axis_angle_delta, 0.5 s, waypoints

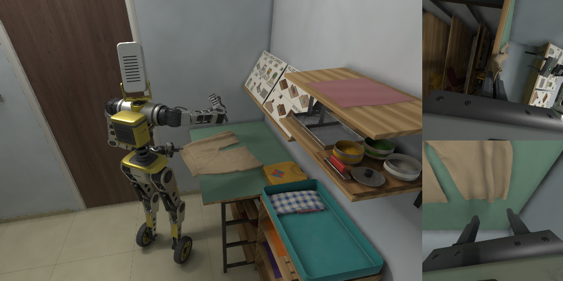R 618 -274 964, 35 -23 -91, 54 84 0, 61. L 341 -31 792, 77 -59 -24, 16 -19 97, 3. Base. Camera -935 -952 1826, 75 39 -53, 43 -90 -5

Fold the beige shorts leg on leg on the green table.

right position: -3.9 -5.1 -0.1; rotation: 0.08 0.01 -1.00 5.1
left position: -1.7 -2.8 0.1; rotation: 0.01 0.00 -1.00 5.2; gripper: 0.5
base: 1.3 0.1 4.7
